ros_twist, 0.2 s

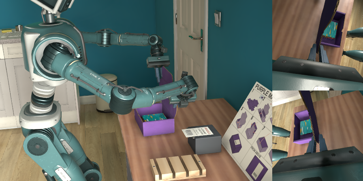R 539 -127 913, -4 74 -67, 100 3 -2, 12. L 528 161 943, 0 -50 -87, -100 -3 2, 11. Base. Camera 152 -1653 1520, 13 94 -32, 99 -15 -5

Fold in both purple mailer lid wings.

right_twist: {linear: {x: 0.002, y: 0.004, z: -0.007}, angular: {x: 0.00, y: 0.00, z: 0.00}}
right_gripper: {position: 0.000}
left_twist: {linear: {x: -0.001, y: -0.009, z: -0.015}, angular: {x: -0.01, y: -0.02, z: -0.02}}
left_gripper: {position: 0.000}
cmd_vel: {linear: {x: 0.000, y: 0.000}, angular: {z: 0.00}}
